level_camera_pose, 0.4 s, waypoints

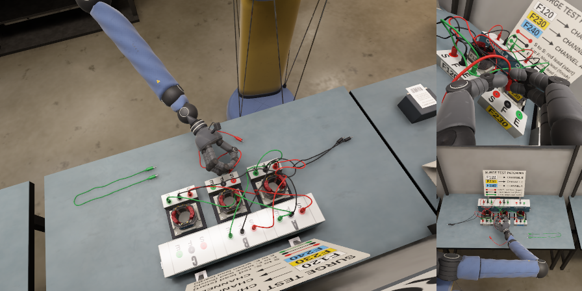R 6 879 365, 60 21 -77, -63 -47 -62, 3, tips 0 -14 159, 15 10 160, -15 12 161. Base. Camera 992, -4 89 46, 100 5 0
R501720341560521423437453438003t500500500i500500500m500500500 B500500500

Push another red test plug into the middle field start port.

R503726337553507416416490446000t500510494i500494497m500492496
